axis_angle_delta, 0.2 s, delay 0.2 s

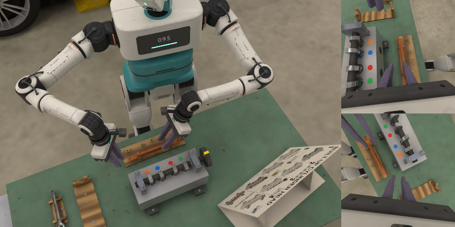R 461 -268 172, 10 18 -98, 89 -46 1, 22. L 394 -82 99, 7 -46 -88, -99 -14 0, 33. Base. Camera 1039 -197 1342, -52 12 -84, 26 96 -2

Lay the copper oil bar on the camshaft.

right position: -2.4 -3.1 -1.6; rotation: -0.31 0.09 0.95 28.0
left position: -2.1 -1.7 -2.8; rotation: -0.96 0.15 -0.23 0.1
